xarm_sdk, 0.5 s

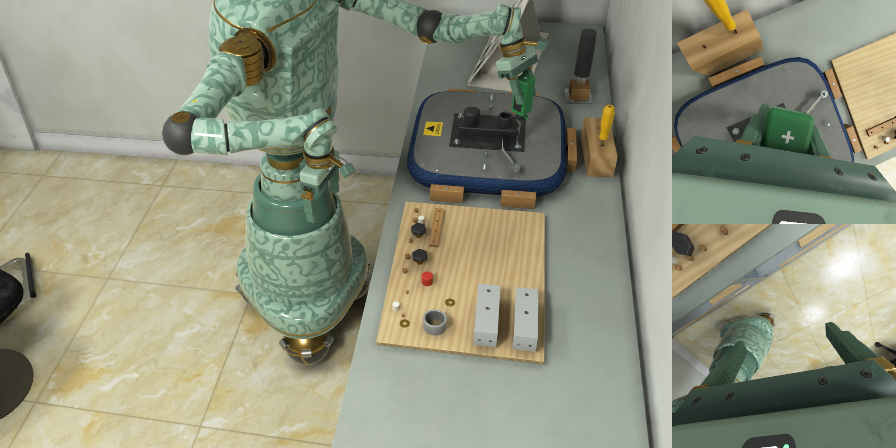R 358 -407 202, -1 0 -100, 0 -100 0, 110. L 673 167 232, 38 -12 -92, -34 -94 -2, 42. Base. Camera 1085 -1615 1367, -38 65 -66, 89 45 -6
right.set_servo_cartesian([358.3, -407.1, 202.3, -179.9, 0.4, 0.2])
right.set_gripper_position(850)
left.set_servo_cartesian([673.3, 166.9, 232.0, -178.7, -23.3, -20.6])
left.set_gripper_position(323)
base.move(0.0, 0.0, 0.0)

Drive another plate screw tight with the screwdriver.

right.set_servo_cartesian([358.7, -407.2, 202.0, -179.9, 0.4, 0.2])
left.set_servo_cartesian([673.1, 167.3, 226.5, -179.0, -23.3, -20.5])
left.set_gripper_position(11)
base.move(-0.1, 0.0, 0.0)
